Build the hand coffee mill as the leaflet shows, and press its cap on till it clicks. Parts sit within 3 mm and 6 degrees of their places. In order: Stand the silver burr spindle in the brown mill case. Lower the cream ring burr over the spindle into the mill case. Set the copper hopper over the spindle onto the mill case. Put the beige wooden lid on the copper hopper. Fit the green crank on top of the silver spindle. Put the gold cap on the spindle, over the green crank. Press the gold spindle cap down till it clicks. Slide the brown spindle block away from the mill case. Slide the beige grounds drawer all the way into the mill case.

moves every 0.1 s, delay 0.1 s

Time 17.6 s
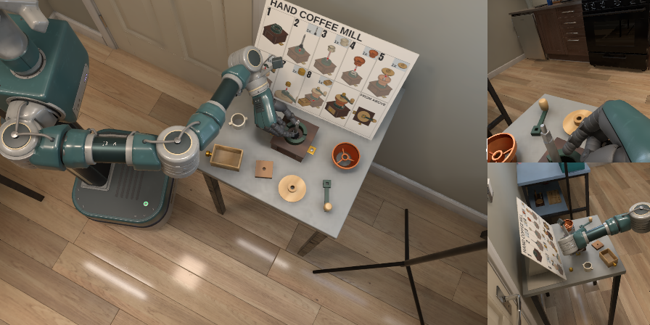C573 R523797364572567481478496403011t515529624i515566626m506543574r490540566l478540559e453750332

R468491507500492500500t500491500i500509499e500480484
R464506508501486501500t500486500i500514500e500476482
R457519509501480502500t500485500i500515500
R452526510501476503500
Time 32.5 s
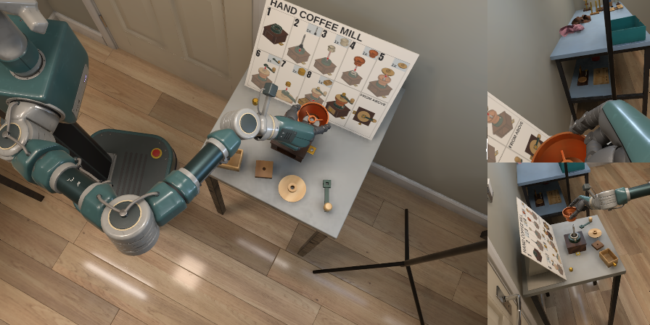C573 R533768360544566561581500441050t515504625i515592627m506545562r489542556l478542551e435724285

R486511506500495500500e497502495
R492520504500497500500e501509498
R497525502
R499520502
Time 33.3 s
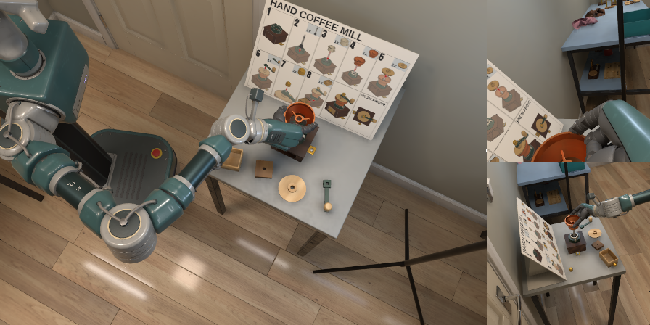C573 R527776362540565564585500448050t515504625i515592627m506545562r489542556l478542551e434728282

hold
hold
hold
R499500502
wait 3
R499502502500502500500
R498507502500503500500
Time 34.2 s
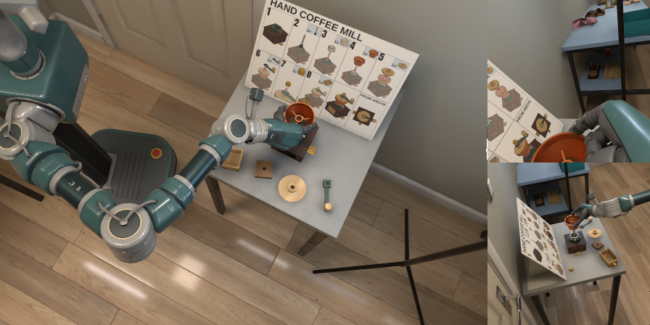C573 R527776363540565564585500448050t515504625i515592627m506545562r489542556l478542551e434728283

R498514502
R499519501
R499521501
R499521501
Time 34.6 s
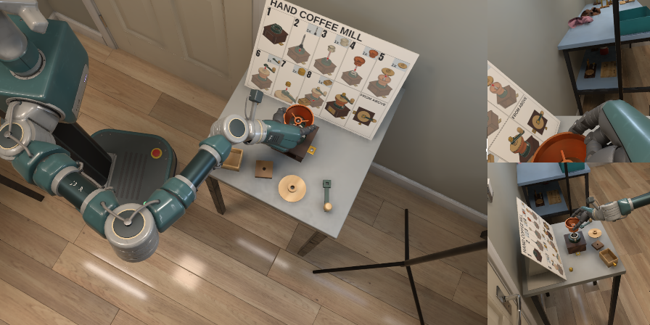C573 R526781363541566563584500445050t515504625i515592627m506545562r489542556l478542551e435732283

R499519501
R499518501
R499514501e502507502
R499511501
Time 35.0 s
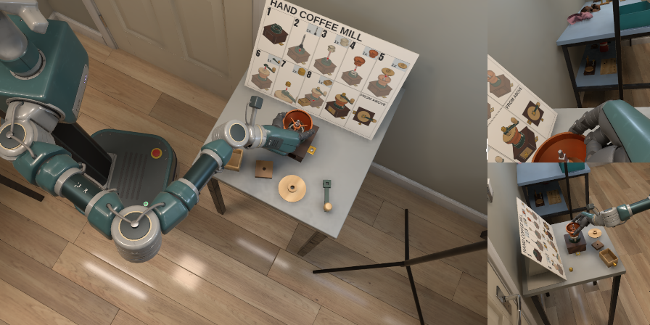C573 R527789363541565563584500445050t515504625i515592627m506545562r489542556l478542551e436737283

R499507502
R499506502
hold
R499501501
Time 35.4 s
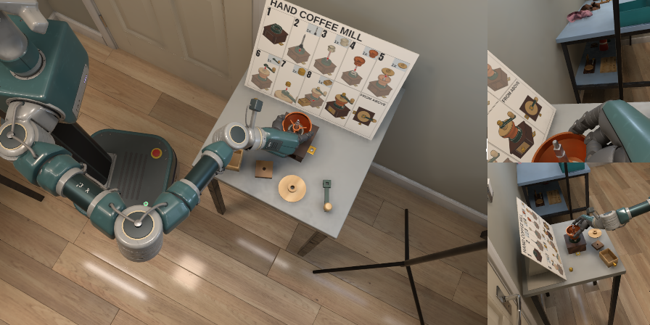C573 R527793363541565563584500445050t515504625i515592627m506545562r489542556l478542551e437739284

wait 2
Rt501509500i500490501
R499499501t499500500i500499500
Rt500499500i500501500
Rt500499500i500502500
Rt500499500
R499499501
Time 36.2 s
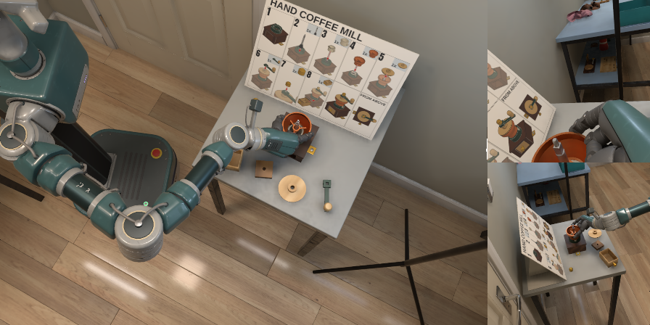C573 R526793363541565563584500445053t515501625i515595627m506545562r489542556l478542551e437739284

hold
R497497498
R494492494500501500500
R490486487
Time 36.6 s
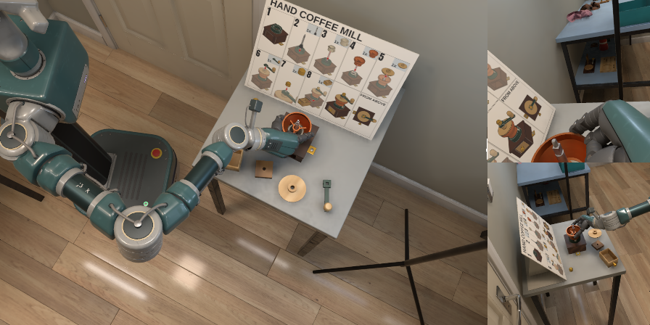C573 R526793362541565563584500445054t514501625i515595627m506545562r489542556l478542551e436739284

R486480481t500498500m500500501r500500501l500500501
R485482476500503499500t500502499i500502498m500499512r501498510l501497509
R487492476500508500500t500509499i500496498
R491508477500515500500i500494499e494506493
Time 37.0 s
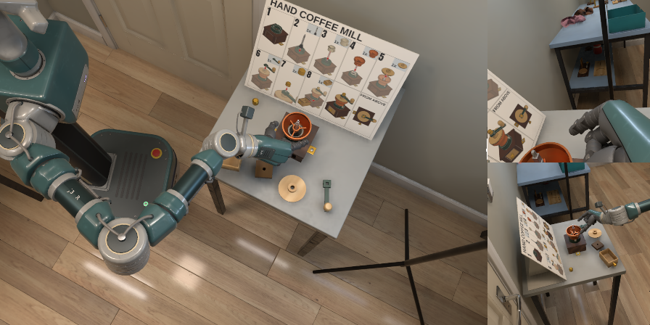C573 R521786354544565562582500442053t515501625i515595626m506544569r490541561l478539556e430736277

R494521478499522500500t500511500i500490500e503512502
R495530477499526500500t500511500i500488500
R496532477499528500500t500504500i500489500
R497532476499529499500t500502500i500495500
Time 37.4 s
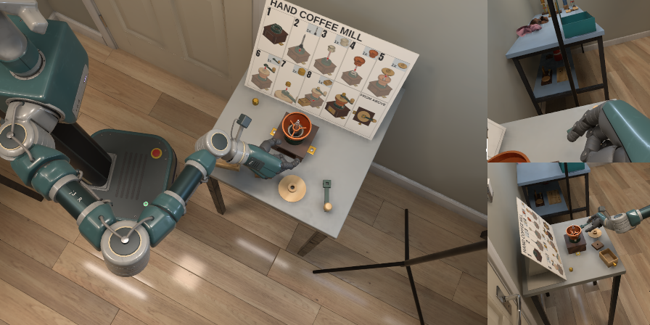C573 R519796342562566543557500418032t515515624i515580626m506544574r490540566l479539560e431742277

R497532477499529499500t500502500i500495500
R497532477499528499500
R497531477499527500500t500499500i500498500e513520520
R497526481500524500500t501505499i501493499m500500499l500500499e513510520
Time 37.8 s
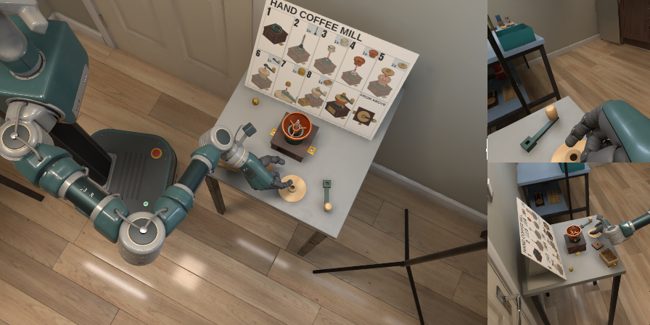C573 R519807332574565519526498404028t514517624i515576626m506544574r490541566l479539560e435750283

R498519486500518500500t500501500i500499500m500499500l500501500e513504520
R499511492499511500500t501505499i501495499
R499505497499505500500t500499500i499503500m500500501
R499501500
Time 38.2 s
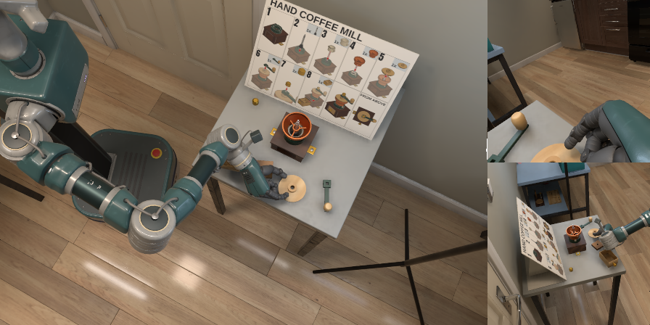C573 R518815326576565502504498400023t515520624i516572625m506543574r490540566l479540560e440752289

Rt500498501l500499500
Ri500501500
R500500501t500502500i500498500
R505503501501500500500t501505500i501496500m500500499
R510507501t500502500i500499500
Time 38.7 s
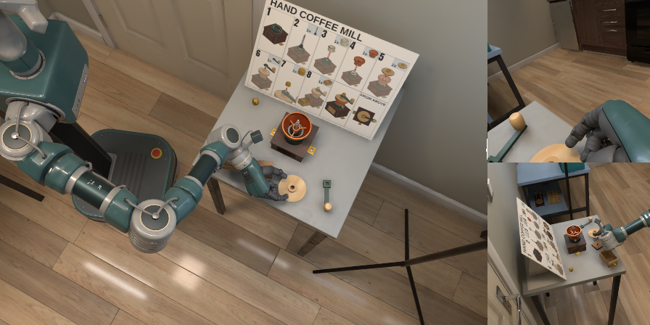C573 R519815326576565501504498400026t515518624i515575625m506544575r490540566l478539560e440753290

R512509501501500500500t500505500i500496500
R511509501501499501500t500502500i500498500
R507506501t500504500i500496500m500500501
R503502501t500504500i500496500
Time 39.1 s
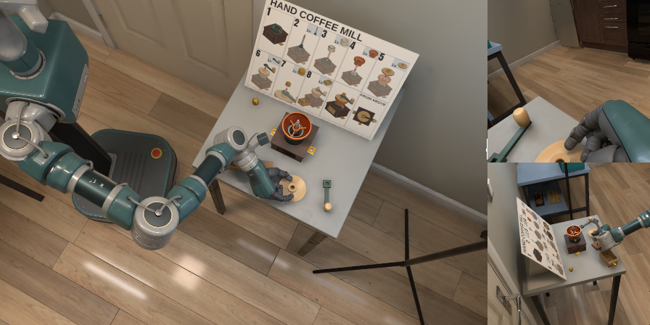C573 R523818326576565503504499400019t515523624i515571625m506543574r490540566l478539560e441755292

Ri500496500
Rt500504500i500496500
Rt499504500i500496500
Rt499504500i500496500
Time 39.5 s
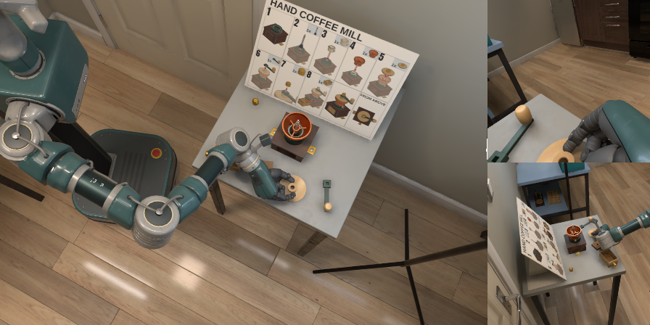C573 R524819326575566503505500400012t516527625i515566625m506543574r490540566l478539560e441755292

Rt499501500i500499500
Rt500507498i501493498m500500498r500500499l501501499
Rt501513496i502487496m500500497r500500497l501500497
Rt501514496i502486496m500500497l501500497
Rt500508498i501492498m500500497r500500497l501500497
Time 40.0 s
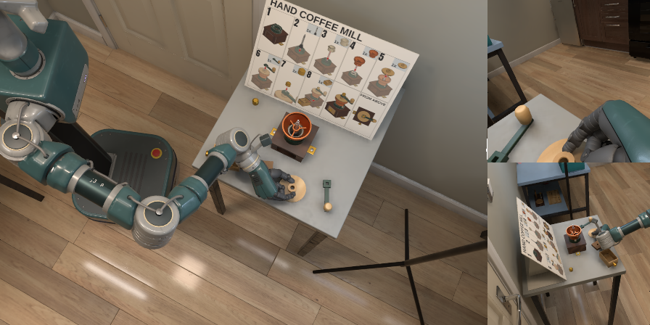C573 R524819326575566503505500400010t516530624i516565625m506544572r491540564l479539558e441755292

R499495501t500505498i501494498m500500497r499500497l501500497
R499489502m500500497
R500480503i500494498m500500497r500500497l500500498
R500472506500499499500i500494499m500500497l500501498
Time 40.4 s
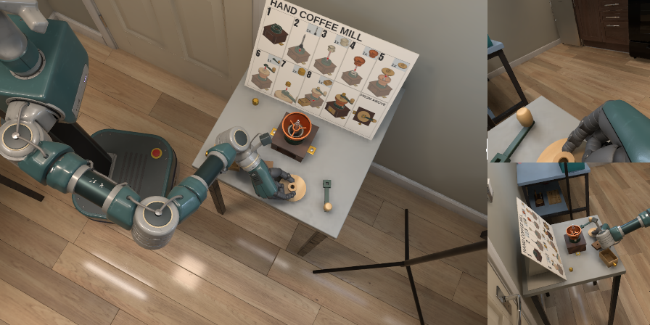C573 R524816327575566503505500400010t515529624i516565625m507544569r490540561l479539555e441754292

R500468509500498499500
R499466513500497500500m500500497r500501498
R500463517500496501500t501506499l500501499
R501455522500495500500
